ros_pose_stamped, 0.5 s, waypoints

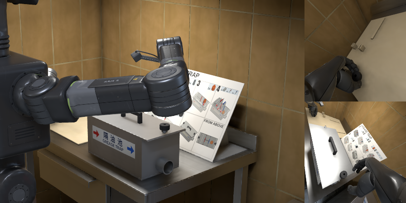R 445 -221 254, 0 0 -100, 80 60 -1, 46, tips 15 15 124, 24 76 126, 6 77 125, -10 40 66, -22 39 60. L 447 491 29, 0 0 -100, -51 -86 0, 27, tips 15 -25 125, 24 -67 126, 7 -67 126, -10 -41 66, -22 -39 59. Base. Camera -600 -1310 723, 64 71 -29, 75 -66 1
right_pose: {position: {x: 0.4448, y: -0.2210, z: 0.2536}, orientation: {x: -0.448, y: -0.894, z: 0.003, w: 0.001}}
right_gripper: {position: 0.0463}
right_thumb: {thumb_x: 0.0152, thumb_y: 0.0151, thumb_z: 0.1244}
right_index: {index_x: 0.0238, index_y: 0.0756, index_z: 0.1256}
right_middle: {middle_x: 0.0058, middle_y: 0.0771, middle_z: 0.1254}
right_ring: {ring_x: -0.0098, ring_y: 0.0399, ring_z: 0.0665}
right_little: {little_x: -0.0216, little_y: 0.0391, little_z: 0.0599}
left_pose: {position: {x: 0.4471, y: 0.4911, z: 0.0288}, orientation: {x: 0.964, y: -0.267, z: 0.000, w: 0.000}}
left_gripper: {position: 0.0274}
left_thumb: {thumb_x: 0.0152, thumb_y: -0.0248, thumb_z: 0.1248}
left_index: {index_x: 0.0239, index_y: -0.0670, index_z: 0.1256}
left_middle: {middle_x: 0.0067, middle_y: -0.0674, middle_z: 0.1257}
left_ring: {ring_x: -0.0098, ring_y: -0.0405, ring_z: 0.0659}
left_little: {little_x: -0.0216, little_y: -0.0392, little_z: 0.0592}
base: {forward: 0.0000, left: 0.0000, turn_left: 0.000}

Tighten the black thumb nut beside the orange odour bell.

right_pose: {position: {x: 0.4500, y: -0.1942, z: 0.2072}, orientation: {x: -0.390, y: -0.921, z: 0.000, w: -0.003}}
right_gripper: {position: 0.0422}
right_thumb: {thumb_x: 0.0152, thumb_y: 0.0182, thumb_z: 0.1239}
right_index: {index_x: 0.0238, index_y: 0.0746, index_z: 0.1251}
right_middle: {middle_x: 0.0060, middle_y: 0.0759, middle_z: 0.1259}
right_ring: {ring_x: -0.0098, ring_y: 0.0405, ring_z: 0.0657}
right_little: {little_x: -0.0215, little_y: 0.0391, little_z: 0.0598}
left_pose: {position: {x: 0.4473, y: 0.4908, z: 0.0398}, orientation: {x: 0.964, y: -0.267, z: 0.000, w: 0.000}}
left_gripper: {position: 0.0098}
left_thumb: {thumb_x: 0.0162, thumb_y: -0.0399, thumb_z: 0.1204}
left_index: {index_x: 0.0225, index_y: -0.0591, index_z: 0.1233}
left_middle: {middle_x: 0.0058, middle_y: -0.0608, middle_z: 0.1228}
left_ring: {ring_x: -0.0098, ring_y: -0.0405, ring_z: 0.0611}
left_little: {little_x: -0.0200, little_y: -0.0392, little_z: 0.0548}
base: {forward: 0.0000, left: 0.0001, turn_left: 0.000}
